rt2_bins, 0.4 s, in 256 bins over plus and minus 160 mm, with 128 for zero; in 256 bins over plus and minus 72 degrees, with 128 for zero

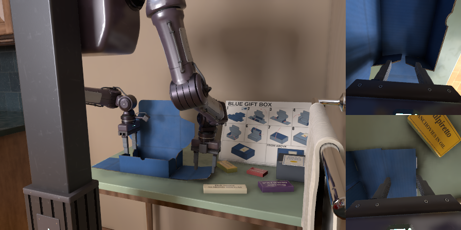R 399 -244 812, 0 7 -100, 2 -100 -7, 63. L 393 102 864, 1 1 -100, -100 -1 -1, 58. Base. Camera -649 -576 1226, 90 40 -17, 40 -92 -3

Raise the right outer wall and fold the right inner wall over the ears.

0 128 144 156 133 128 128 112 128 128 128 128 128 128 117 128 128 128
